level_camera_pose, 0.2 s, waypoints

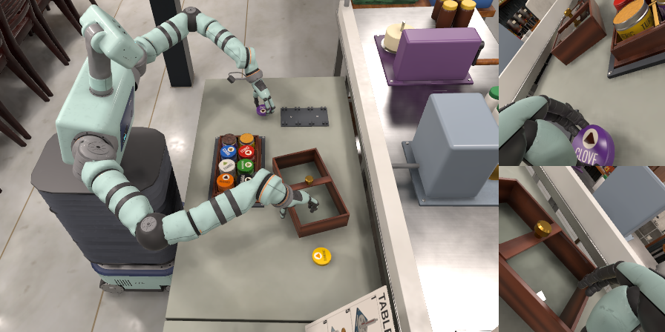R 87 969 635, 0 100 1, 96 0 27, 72, tips 13 -3 104, 20 81 105, 5 82 105. L -2 1037 1152, 0 100 0, -69 0 73, 46, tips 13 -10 105, 20 -69 105, 4 -70 105. Base. Camera 1873, -4 77 64, 100 5 0
R522742409500600501596500527072t500500500i500500500m500500500 L499759538500600500431500573046t500500500i500500500m500500500 B500500500

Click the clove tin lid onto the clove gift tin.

R530746397500600500599500516073i500501500m500501500 L493752528500600500432500573032t503464489i498519497m500519495
